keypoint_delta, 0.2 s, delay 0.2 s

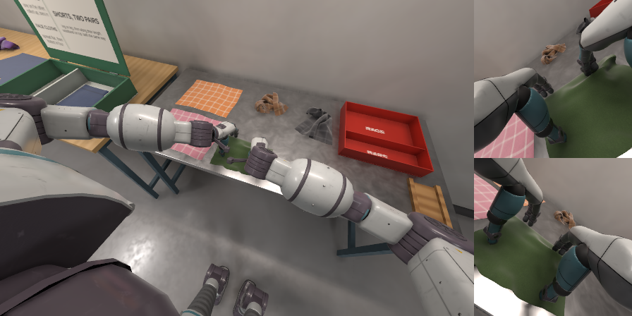R 84 643 412, 3 99 14, 23 -14 96, 100, tips 22 -2 153, 30 118 155, 5 118 155. L -40 644 495, 6 99 11, -45 12 -88, 100, tips 21 3 153, 30 -118 155, 6 -118 155. Base. Head 24 57. Camera 670, 0 84 54, 100 0 0

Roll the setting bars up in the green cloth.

R496478490507496530493503474t499517501i500485500m500485500 L495479488512497525490502481t500486500i500514500m500515500 E500500
